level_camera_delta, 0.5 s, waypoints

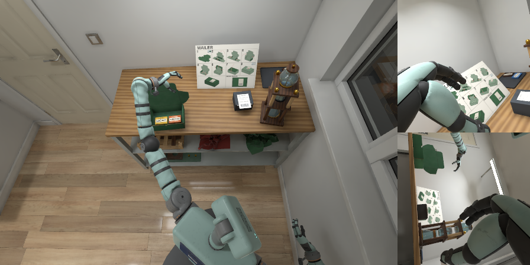R 405 1094 51, 16 37 92, -64 -67 38, 54, tips 13 6 105, 18 72 105, 3 73 105. L -178 795 720, 63 77 9, -44 45 -78, 70, tips 13 2 104, 18 -80 105, 3 -80 105. Base. Camera 2001, -7 88 47, 100 8 0

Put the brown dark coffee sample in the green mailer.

R499500500500500500501t500500500i500500500m500500500 L499500500500500500499t500499500i500501500m500500500 B610568375
